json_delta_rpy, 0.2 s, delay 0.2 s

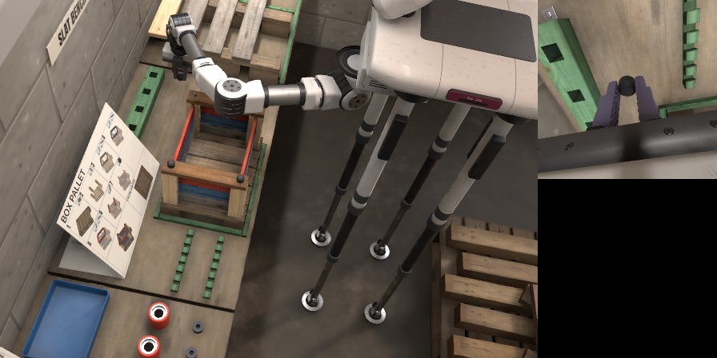R 793 -139 120, 1 0 -100, -100 0 -1, 21. Base. Camera 413 1268 1583, 0 -59 -81, -98 -17 12

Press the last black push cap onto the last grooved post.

{"arm": {"position": {"x": -13.3, "y": 28.1, "z": 41.8}, "grip": 0.00}}
